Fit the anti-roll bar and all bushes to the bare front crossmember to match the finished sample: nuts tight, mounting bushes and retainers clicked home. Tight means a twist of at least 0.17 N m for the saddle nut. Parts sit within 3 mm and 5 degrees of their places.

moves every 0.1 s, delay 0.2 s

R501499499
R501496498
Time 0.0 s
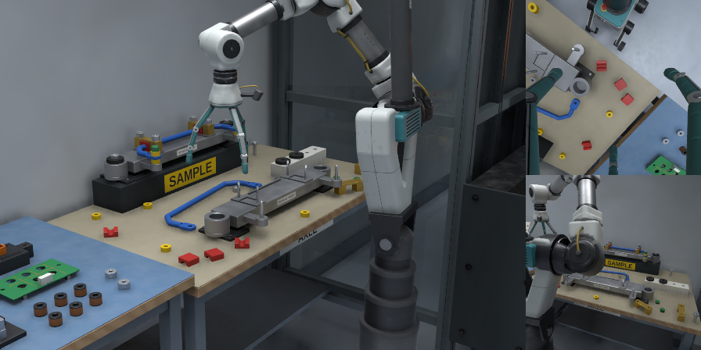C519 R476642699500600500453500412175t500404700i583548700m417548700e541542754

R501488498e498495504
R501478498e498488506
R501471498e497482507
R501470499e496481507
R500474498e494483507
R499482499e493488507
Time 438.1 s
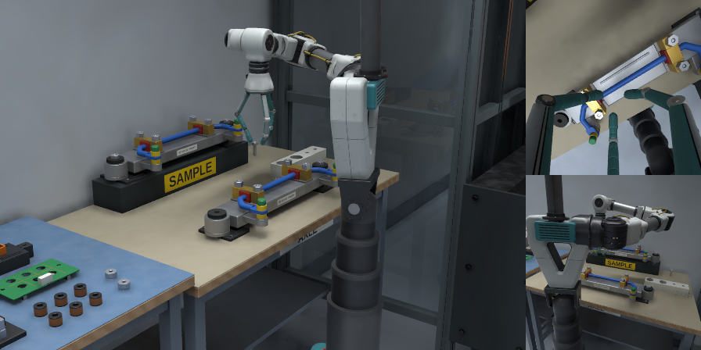C519 R494650781501600499599499487039t500474699i523513699m478513699e526596859

R498499569
R498499569
R498499569
R498499570
R498498570
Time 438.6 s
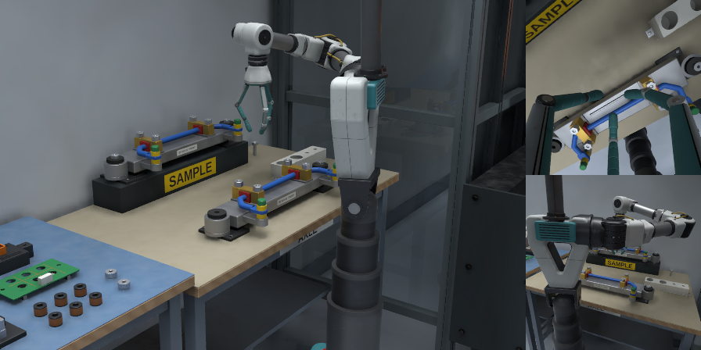C519 R492650811501600499599499487039t500474699i523513699m478513699e552600869

R498498570
R498498569
R498499569
R498499569
R498499569e516498500
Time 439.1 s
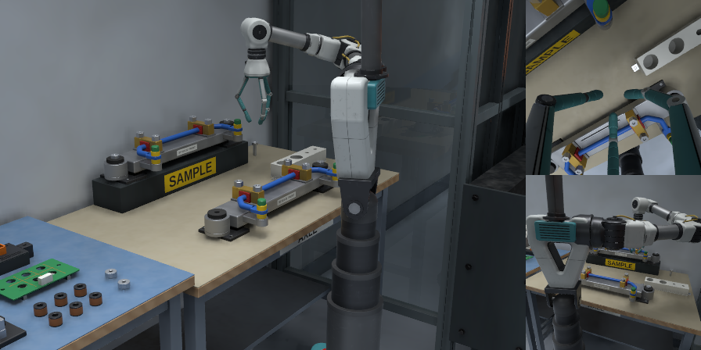C519 R491650841501600499599499487039t500474699i523513699m478513699e569601872

R498499570
R498499569
R498504569
R498511567
R498522563
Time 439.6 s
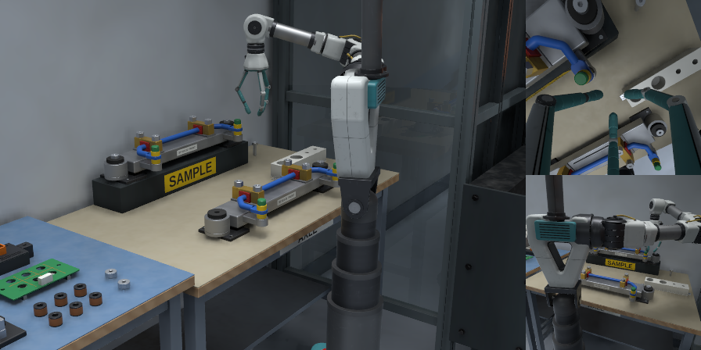C519 R489650871501600499599499487039t500474699i523513699m478513699e574601872

R498532559
R498540555
R499544553
R499545552
R500545551
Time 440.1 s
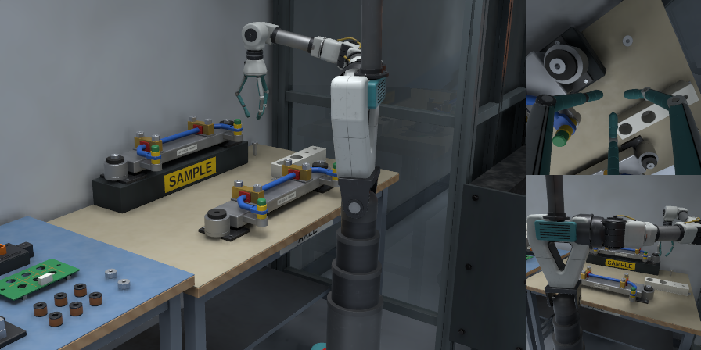C519 R487662897501600499599499487039t500474699i523513699m478513699e572603872

R499544549
R499541545
R499532535
R500522524
R500511512
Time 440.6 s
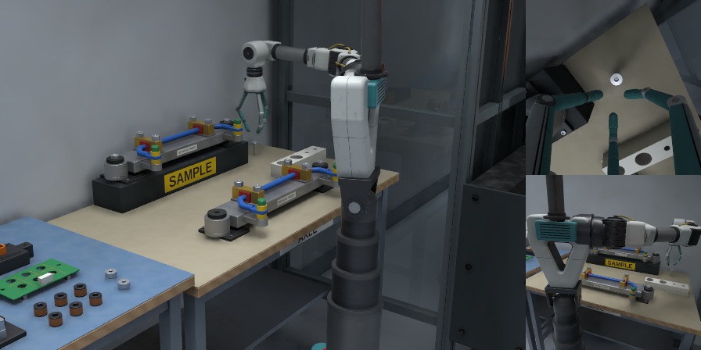C519 R486681918501600499599499487039t500474699i523513699m478513699e563608871

R501503504
hold
hold
hold
hold
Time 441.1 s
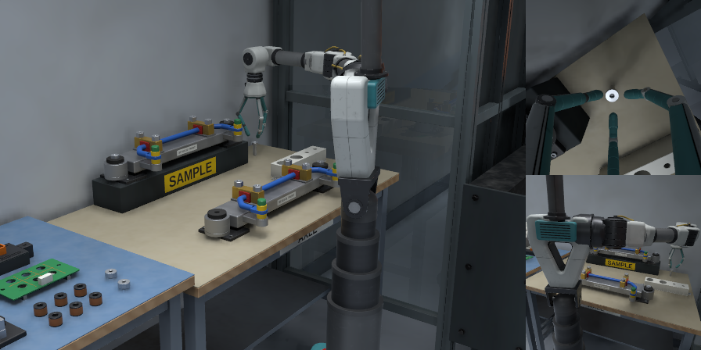C519 R486686923501600500599499487039t500474699i523513699m477513699e559610870

hold
R500497498
hold
hold
R501498498
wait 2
R501503498500501501500e498508500
R500508498
R500514498
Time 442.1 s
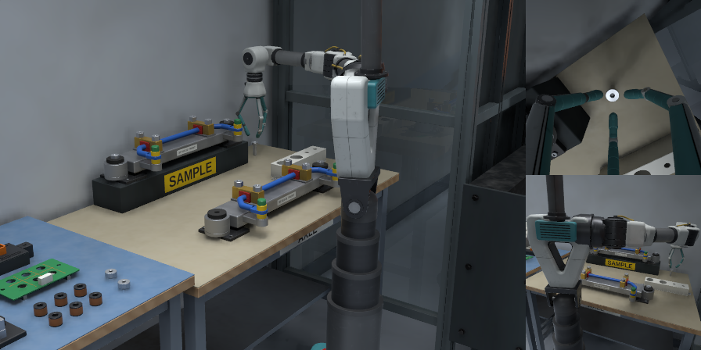C519 R486685923501600500599499487039t500474699i523513699m477513699e559610870

R500516498
R501516498
R501513498
R501508498
hold
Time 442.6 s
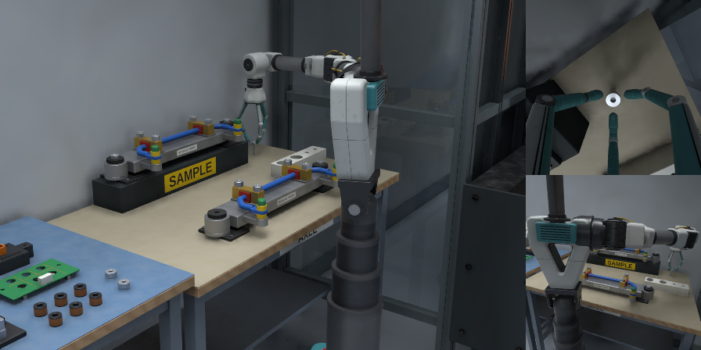C519 R485692923500600500599500486039t500474699i523513699m477513699e559613871

hold
Rt500502500i498499500m502499500
Rt500504500i496498500m504498500
hold
Rt500504500i496498500m504498500
Rt500504500i496498500m504498500
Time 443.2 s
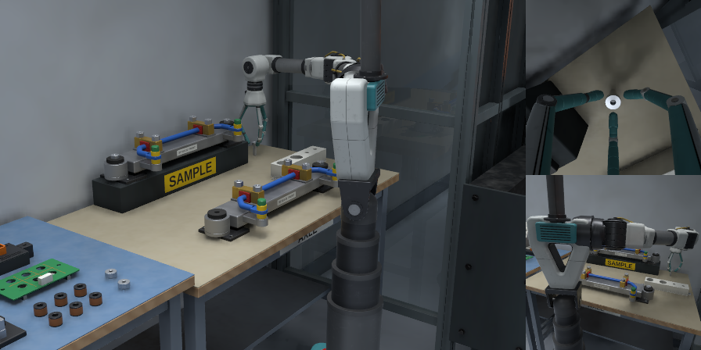C519 R485694923500600500599500486036t500476699i521512699m479512699e559614870

Rt500504500i496498500m504498500
Rt500504500i496497500m504498500
Rt500504500i497497500m504498500
Rt500501500i499499500m501499500
Rt500510497i487492495m513492495
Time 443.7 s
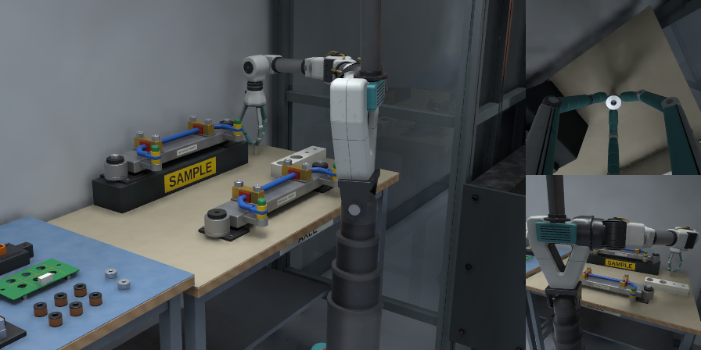C519 R485693923500600500599500486023t500482700i516509700m485509700e559614870

Rt500520492i474485488m526485488
Rt500527489i466481483m534480483
Ri468482484m533480483
Rt500524490
Rm532478483
hold
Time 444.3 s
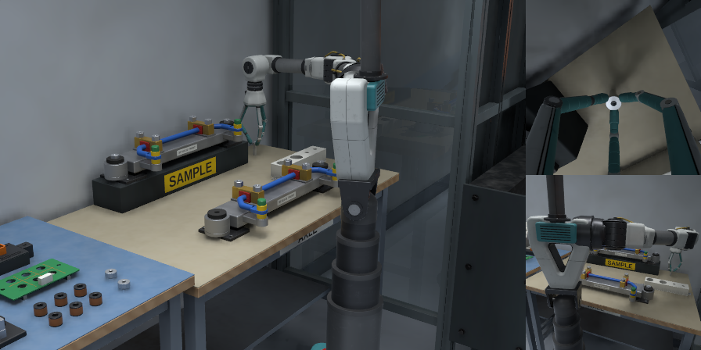C519 R485694923500600500599500486019t500485698i513508699m487510699e559614870

hold
R501491498
R500483496
R499471490
R499462482
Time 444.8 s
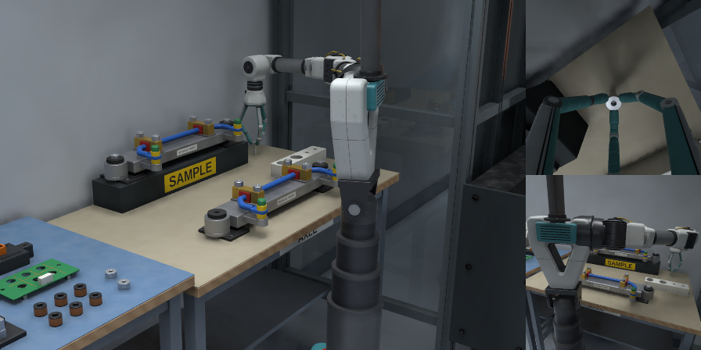C519 R485693923500600500599500486019t500485698i513509699m486509699e559614870

R498451473
R497443467
R496439463
R497437462
R497437461t500523491i468482484m532477482
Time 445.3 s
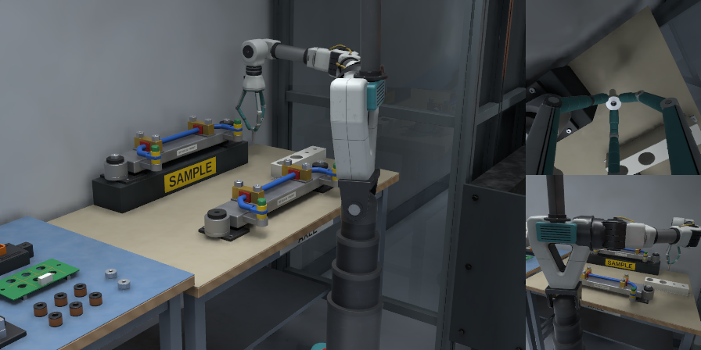C519 R484675915499600501599501486019t500485698i513509699m486509699e564609871

R497437462
R496439461
R496443460
R495453455
R495464449
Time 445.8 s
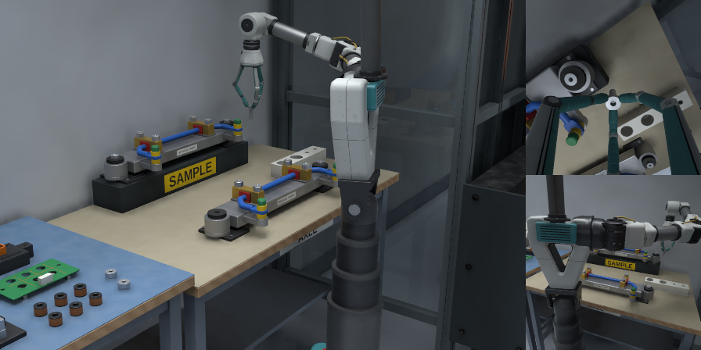C519 R483650899499600501599501486019t500484698i512509698m486508699e566603871

R493478441i470482485m533479482e497495500
R493488435
R493495431
R492497429
R492499428
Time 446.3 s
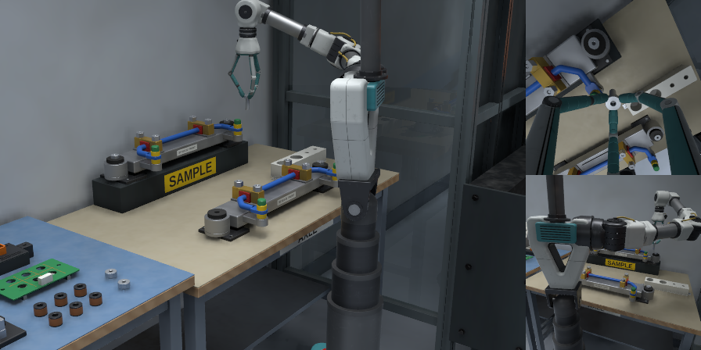C519 R481638877499600501599501486019t500484698i512509698m486508699e564600871

R492499427
R492499427e483495498
R492498427e481491497
R492498427e475488495
R492498427e473488494
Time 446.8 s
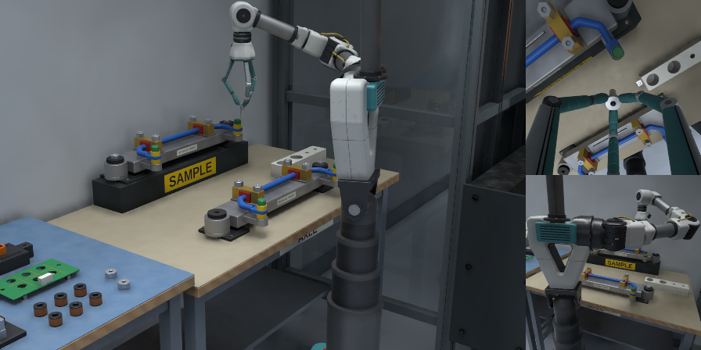C519 R478638847500600501599501486019t500484698i512509698m486508699e557600870

R492499428e470488492
R492498428e466488489
R492499428e464485487
R492499428e463483485
R492498428e459484481
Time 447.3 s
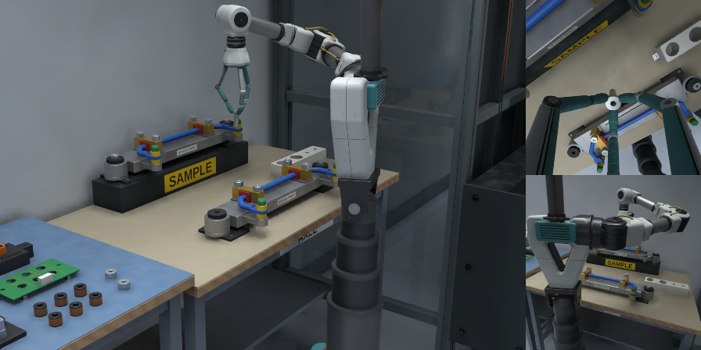C519 R475638817500600501599500486019t500484698i512509698m486508699e544594867

R493498428e456486477
R492498427
R492500428
R492504428t499523492m534478482
R493509429
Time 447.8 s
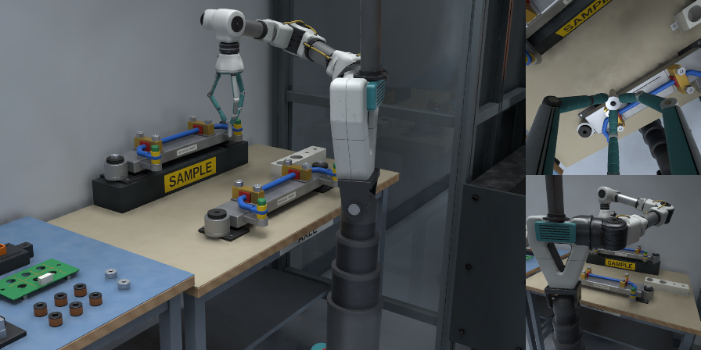C519 R471638787500600501599500486019t500484698i512509698m486508699e525586857

R493519433
R493529436
R493538441e464512467
R494543444e467515466
R494546446
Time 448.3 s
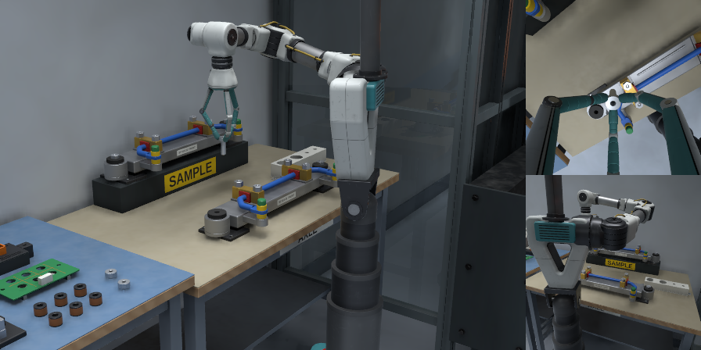C519 R469645759500600501599500486019t500484698i512508698m486508699e504585840

R494546446
R495544448
R495541452
R497532462
R498522473
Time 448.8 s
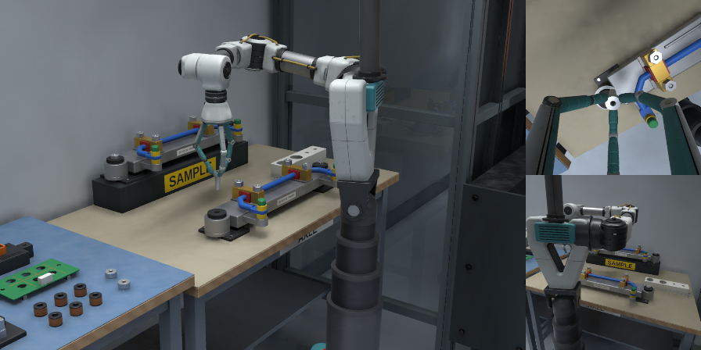C519 R466665737500600501599500486019t500484698i512508698m486508699e490592823

R499511485
hold
hold
R501500499
hold
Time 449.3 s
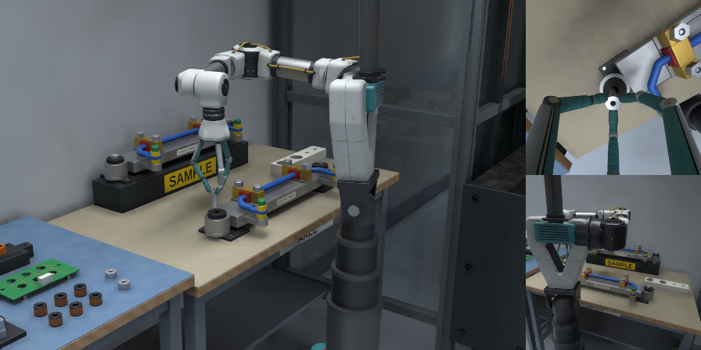C519 R465672728500600500599500486019t500484698i512508698m486508699e485597814

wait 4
R501500499
hold
Rt499523492i471482486m534478481
hold
hold
R501501500498500499500
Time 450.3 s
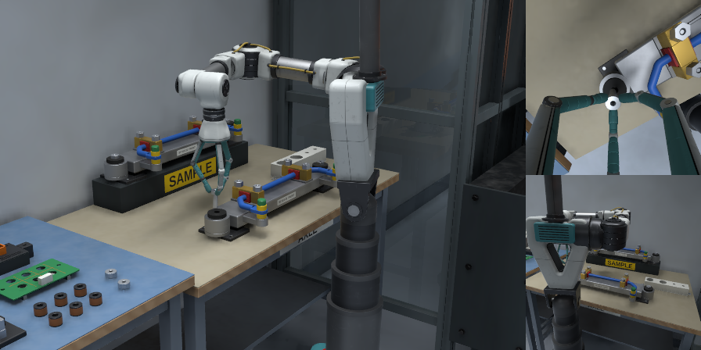C519 R465673728500600500599500486019t500484698i513508698m486508699e485598814

R502504501497500498500
R502507502496500498500
R502508501496500498500t499524491
R501510500
R501514499
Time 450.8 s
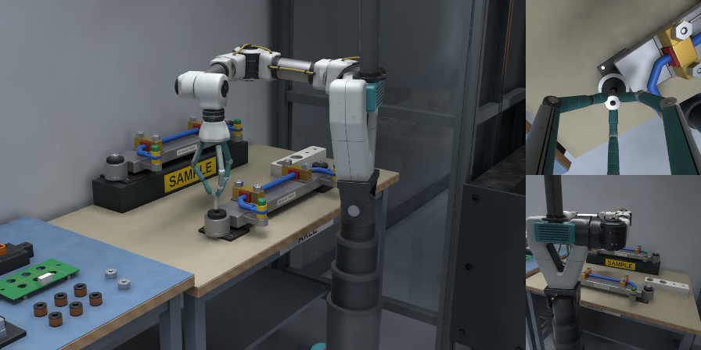C519 R466674728502600497599498486019t500484698i513507698m486508699e485599816

R501521499
R501527499
R501525498
R500519499t499518494i477488490m526483487
R500510499t500506498i492496497m509494496
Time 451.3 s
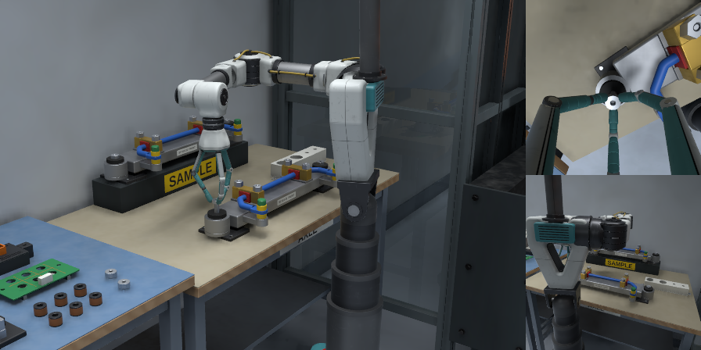C519 R466681729503600495599497486019t500484698i513507698m487508699e486604818

Rt500499500i501500500m499500500
Rt500499500i501500500m499501500
R501500499t500498500i502500500m499501500
Rt500498500i502500500m499501500
Rt500496500i503501500m498501500
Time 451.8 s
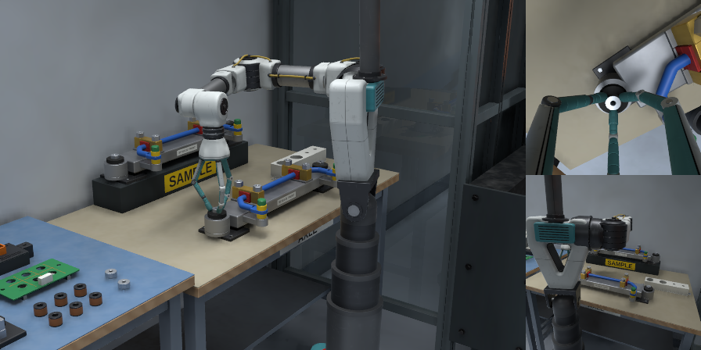C519 R466686729503600495599497486023t500482699i515509699m484509699e486607818

Rt500498500
hold
hold
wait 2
R500492498
R501482498
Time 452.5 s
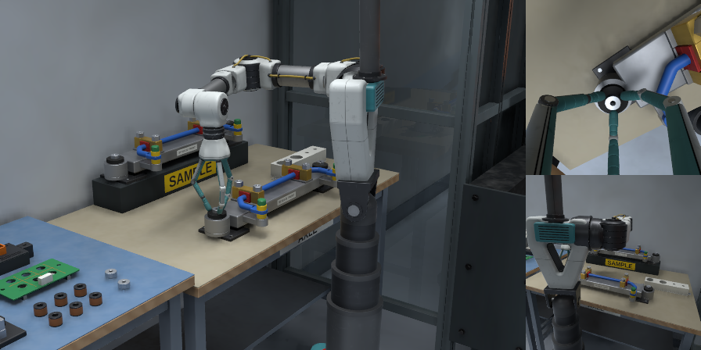C519 R466687729503600495599497486029t500479699i518510699m482511699e486607818

R501466499i501501500m499501500
R504454500t500497500i504503500m496502500
R511445503502500500500t500491501i509506501m491505500
R520443505503500501500t500486501i512507501m488507500
R526443507504500502500
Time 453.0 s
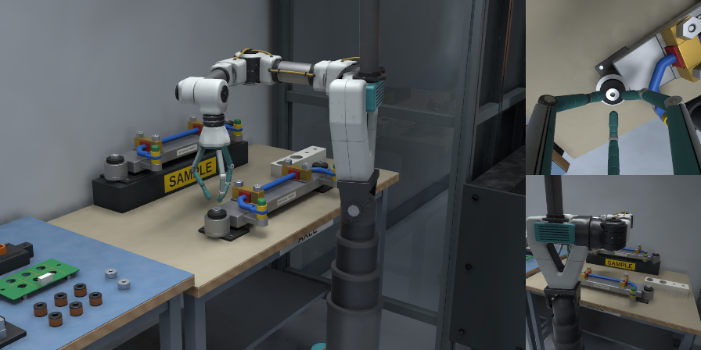C519 R466676729502600495599497486034t500477699i520511699m480512699e486603818

R529445509504500502500t500494500e510462508
R524455508i502501500
R518467505502500501500i501501500
R510483502
hold
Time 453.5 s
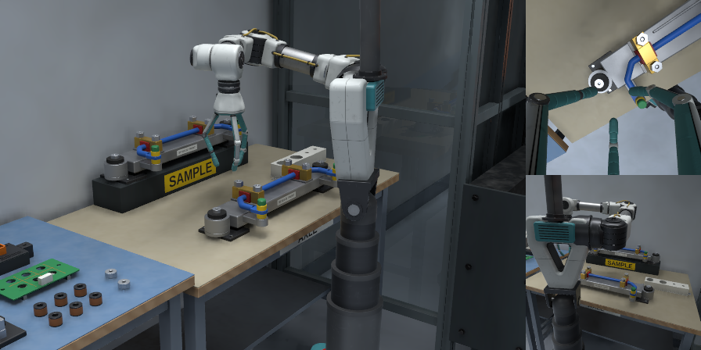C519 R476654733500600499599500486059t500464699i531518700m469518699e489588821

hold
hold
hold
hold
hold
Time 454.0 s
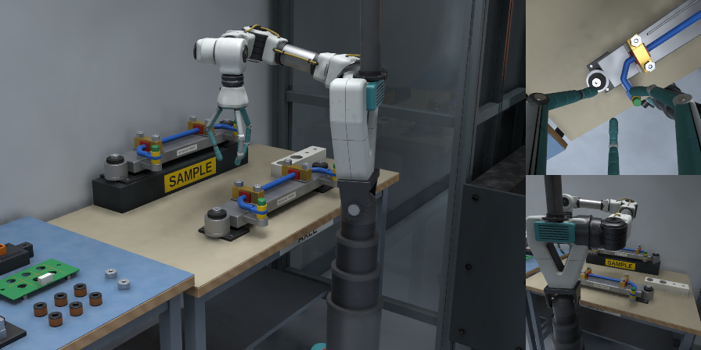C519 R477651733499600500599501486059t500464699i531518700m469518699e490585821

hold
hold
hold
hold
hold
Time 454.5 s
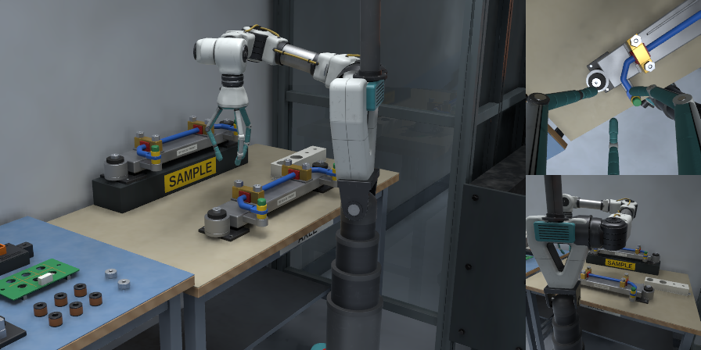C519 R477651733499600500599501486059t500464699i531518700m469518699e490585821

done
